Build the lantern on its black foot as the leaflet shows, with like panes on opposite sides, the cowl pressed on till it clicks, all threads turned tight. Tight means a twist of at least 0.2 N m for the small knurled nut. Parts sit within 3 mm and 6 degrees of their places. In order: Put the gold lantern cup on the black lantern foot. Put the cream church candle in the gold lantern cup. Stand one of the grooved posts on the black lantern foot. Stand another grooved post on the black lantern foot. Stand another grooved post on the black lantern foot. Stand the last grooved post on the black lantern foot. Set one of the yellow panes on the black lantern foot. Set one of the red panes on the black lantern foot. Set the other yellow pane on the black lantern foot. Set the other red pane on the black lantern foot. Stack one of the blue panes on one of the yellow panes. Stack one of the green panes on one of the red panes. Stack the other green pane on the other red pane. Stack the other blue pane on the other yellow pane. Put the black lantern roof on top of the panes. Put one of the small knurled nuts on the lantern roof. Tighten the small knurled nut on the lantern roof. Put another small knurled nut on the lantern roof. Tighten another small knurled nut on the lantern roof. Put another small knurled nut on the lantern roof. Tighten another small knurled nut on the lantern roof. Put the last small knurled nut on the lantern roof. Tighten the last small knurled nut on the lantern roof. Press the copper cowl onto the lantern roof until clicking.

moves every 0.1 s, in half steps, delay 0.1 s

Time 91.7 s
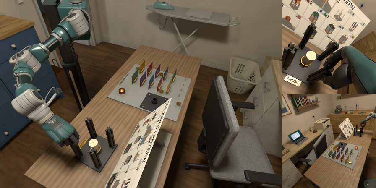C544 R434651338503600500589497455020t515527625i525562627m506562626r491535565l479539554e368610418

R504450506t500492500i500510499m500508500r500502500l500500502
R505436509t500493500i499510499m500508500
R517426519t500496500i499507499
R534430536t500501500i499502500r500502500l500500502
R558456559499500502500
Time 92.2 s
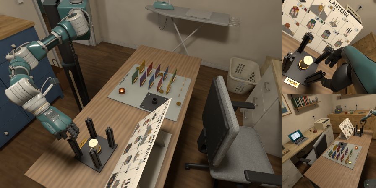C544 R435638340504600499589496455036t514520624i524572625m506571625r491537565l479539556e367604417

R575486576i500499500l500500502e500498500
R584506585r499502500l500500502
R586516588500498500500
R586520588r500501501
R586520588r500501501
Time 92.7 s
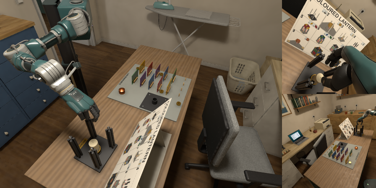C544 R454634359503600499589497455034t515522624i524571625m506571625r490539565l479539559e366601417

R586520588e532498480
R586520588500498500500e541496475
R585518587e546496473
R585518587e559494470
R586518588e568492468
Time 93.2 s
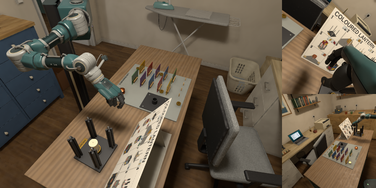C544 R477639381502600499590497456034t515522624i524571625m506571625r490540566l479539559e374599412

R586520588500498500500e573490468
R585520587e581490470
R585518587e593492473
R585518587
R585518587500498500500
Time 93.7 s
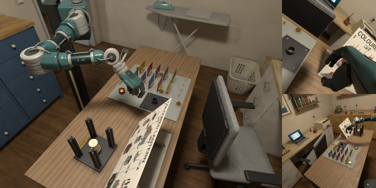C544 R500644404502600499590498457034t515522624i524571625m506571625r490540566l479539559e395597404

R583520586
R583518586
R582518588502500501500
R582518588
R583518586500498500500
